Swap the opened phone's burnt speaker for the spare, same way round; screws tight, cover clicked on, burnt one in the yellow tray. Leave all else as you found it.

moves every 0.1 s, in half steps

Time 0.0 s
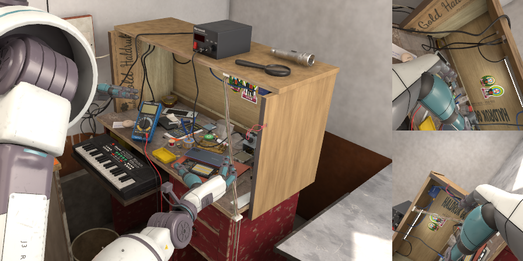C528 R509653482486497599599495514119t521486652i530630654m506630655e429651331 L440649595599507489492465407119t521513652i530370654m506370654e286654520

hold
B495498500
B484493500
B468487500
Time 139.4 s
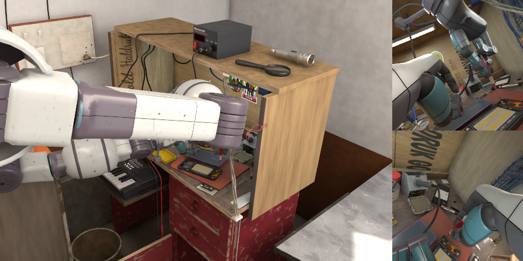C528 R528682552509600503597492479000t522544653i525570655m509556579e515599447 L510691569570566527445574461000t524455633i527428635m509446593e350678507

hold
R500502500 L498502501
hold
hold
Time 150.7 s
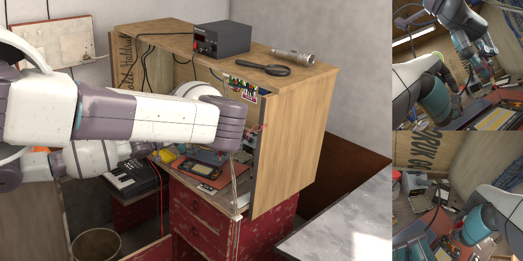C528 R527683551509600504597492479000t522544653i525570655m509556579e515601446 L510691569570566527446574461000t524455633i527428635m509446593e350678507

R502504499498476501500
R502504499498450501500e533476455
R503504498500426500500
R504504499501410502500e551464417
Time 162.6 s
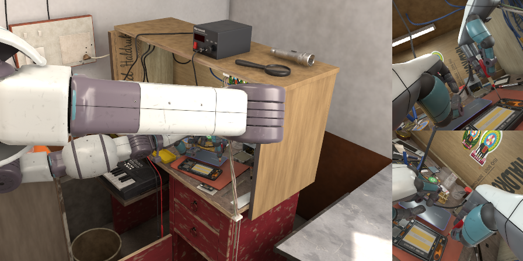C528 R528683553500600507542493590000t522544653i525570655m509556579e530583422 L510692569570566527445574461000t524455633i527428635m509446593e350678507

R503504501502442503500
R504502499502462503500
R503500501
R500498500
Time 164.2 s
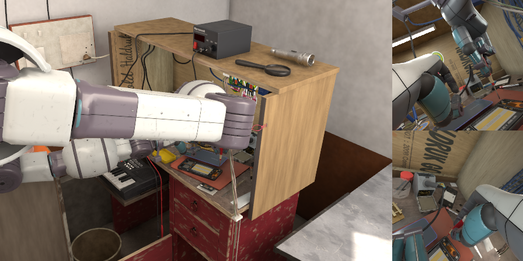C528 R528682552506600506600494494000t522544653i525570655m509556579e519597442 L510691569570566527446574461000t524455633i527428635m509446593e350678507

R494504499495536496500
hold
hold
R499500498
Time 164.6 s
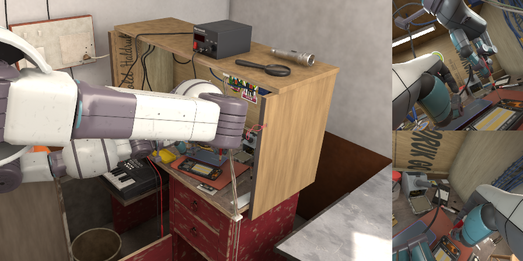C528 R528682552509600503597492479000t522544653i525570655m509556579e515599447 L510691569570566527445574461000t524455633i527428635m509446593e350678507

hold
hold
R500498500
R502498499
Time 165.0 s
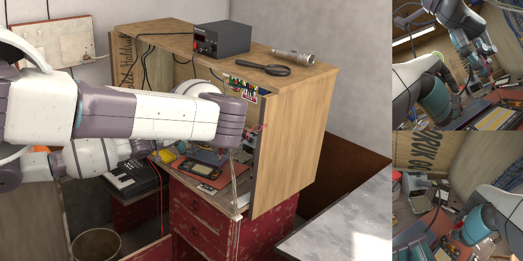C528 R527682552509600503597492479000t522544653i525570655m509556579e515599447 L510691569570566527445574461000t524455633i527428635m509446593e350678507

L500500500
hold
hold
R500504500
R500506500e499496503
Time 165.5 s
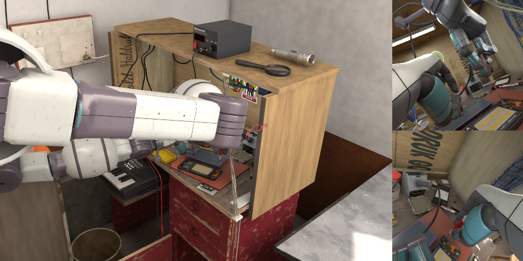C528 R528682552509600503597492479000t522544653i525570655m509556579e515599447 L510691569570566527446574461000t524455633i527428635m509446593e350678507

R499508498
R500504500
R497506499
R500504500
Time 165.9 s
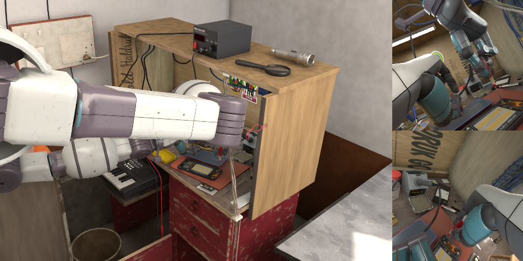C528 R527683552509600503597492479000t522544653i525570655m509556579e515599447 L510691569570566527446574461000t524455633i527428635m509446593e350678507

R500504500
hold
hold
R500504500
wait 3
R500504500500476500500
R502504499500450500500
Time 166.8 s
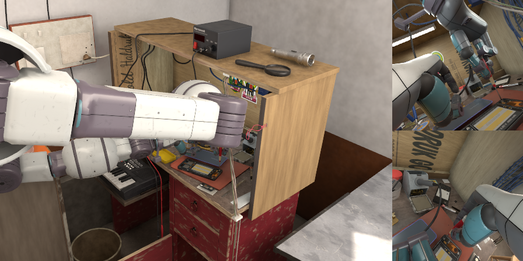C528 R527683552509600503598492480000t522544653i525570655m509556579e515599446 L510691569570566527446574461000t524455633i527428635m509446593e350678507

R505504497499424503500e548468431
R504504499499410503500
R504504499501402502500e550460412
R503506501502402503500
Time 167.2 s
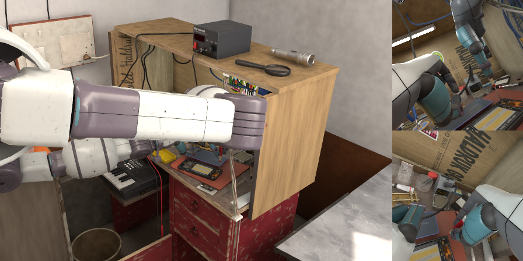C528 R528683552506600506591492541000t522544653i525570655m509556579e525592432 L510691569570566527445574461000t524455633i527428635m509446593e350678507

R504504499502402503500e536460427
R504506499501404504500
R506506501501416504500e516448473
R504506502502432503500
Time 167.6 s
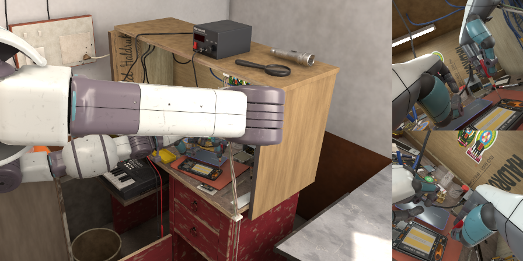C528 R528683553501600507547493588000t522544653i525570655m509556579e530582422 L510691569570566527445574461000t524455633i527428635m509446593e350678507

R504506502502442503500e503436519 L501500502
R503504501502462503500
hold
R502498499499496503500
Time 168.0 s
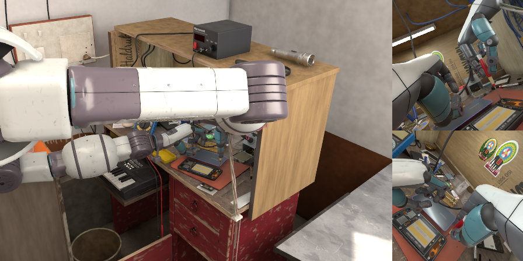C528 R529683553498600509522492597000t522544653i525570655m509556579e530573424 L510692569570566527445574461000t524455633i527428635m509446593e350678507

R500496500t501513496
R497496499500516500500e502530482
R494498499500540500500
R498500497500554500500
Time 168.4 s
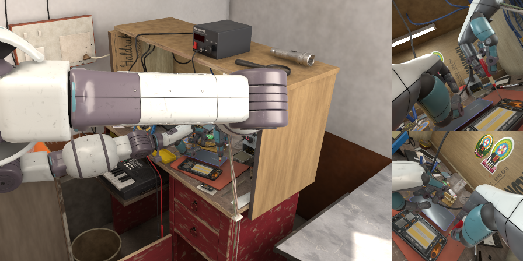C528 R528682553498600508533493594000t522544653i525570655m509556579e531578422 L510691569570566527445574461000t524455633i527428635m509446593e350678508

R499496498502560499500
R499498498501578497500e485552514
R494500499501598497500e474550548
R494498502499608496500
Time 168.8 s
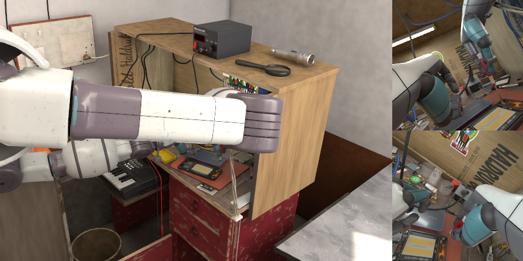C528 R528682552501600509576494564000t522544653i525570655m509556579e528589424 L510691569570566527445574461000t524455633i527428635m509446593e350678507

R494500502499612496500e452544595
R494502502498612497500
R494500502498608497500e435540609
R493504500496574498500
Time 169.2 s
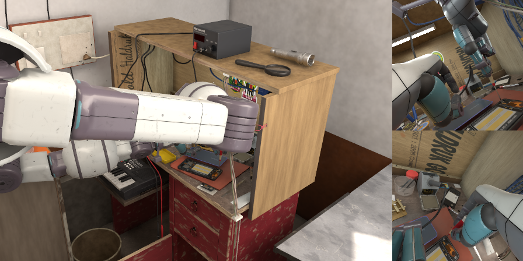C528 R528682552506600506600494502000t522544653i525570655m509556579e518598442 L510691569570566527446574461000t524455633i527428635m509446593e350678507

hold
hold
hold
R502498499499500498500
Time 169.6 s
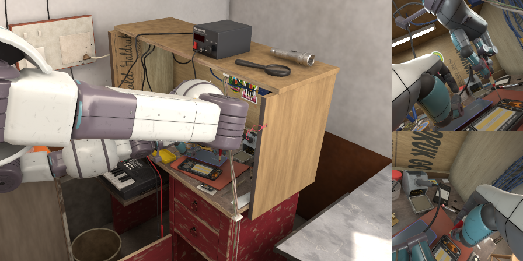C528 R527682552508600503598493479000t522544653i525570655m509556579e515600446 L510691569570566527446574461000t524455633i527428635m509446593e350678507

R500500500
hold
L498502501
hold
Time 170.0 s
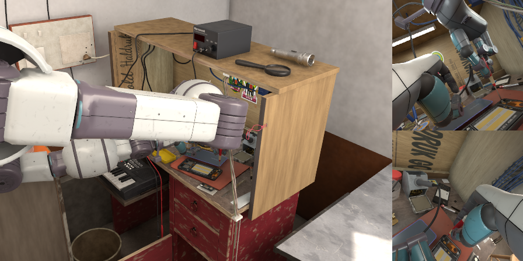C528 R527682552508600503598493479000t522544653i525570655m509556579e515600447 L510691569570566527445574461000t524455633i527428635m509446593e350678507

hold
hold
R503500501
R503502501
hold
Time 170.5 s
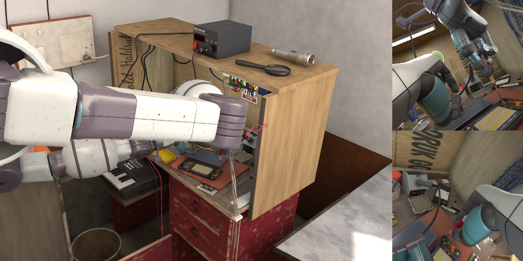C528 R528682552508600503598493479000t522544653i525570655m509556579e515600447 L510692569570566527445574461000t524455633i527428635m509446593e350678507

R500504500
R500504500
R500506500
hold
hold
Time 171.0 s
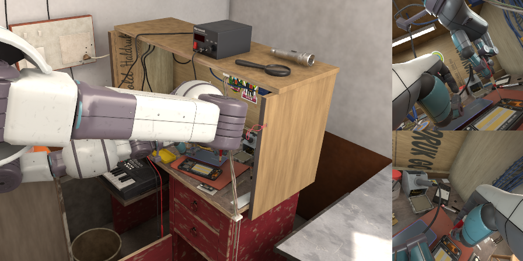C528 R528683552508600503598493479000t521544653i525570655m509556579e515600447 L509691569570566527446574461000t524455633i527428635m509446593e350678507

hold
R502502499500476500500
R503504501500450500500e533480455
R504504499500426500500
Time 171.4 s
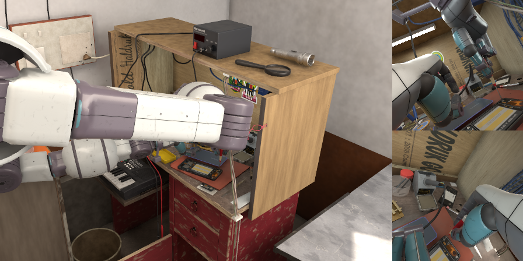C528 R528683552508600504600492501000t521544653i525570655m509556579e518598443 L509692569570566527446574461000t524455633i527428635m509446593e350678507

R502504499499410503500e549464418
R502504499499402503500
R503504501501400502500e543462415
R503504501502400503500
